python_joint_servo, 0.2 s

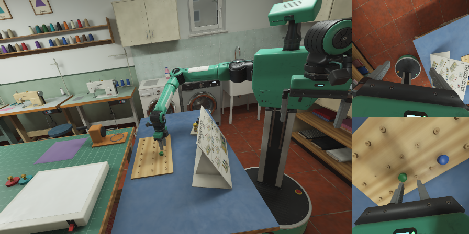R joints 62 85 -86 93 -93 66 -92, 457 -618 885, 0 1 -100, -98 -18 0, 36. L joints 112 21 -93 83 -70 97 -117, 610 50 1254, 0 0 -100, 0 -100 0, 110. Torso joints 710. Base. Camera 1142 -34 1511, -75 -50 -44, -50 86 -12
right.servo_j([1.084, 1.490, -1.504, 1.624, -1.630, 1.154, -1.611])
right.gripper.move(0.036)
left.servo_j([1.958, 0.358, -1.627, 1.452, -1.222, 1.691, -2.036])
left.gripper.move(0.110)
torso.move(0.710)
base.move(0.000, 0.000, 0.000)

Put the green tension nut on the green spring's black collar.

right.servo_j([1.053, 1.433, -1.474, 1.547, -1.638, 1.154, -1.961])
left.servo_j([1.955, 0.360, -1.628, 1.456, -1.223, 1.688, -2.034])
torso.move(0.711)
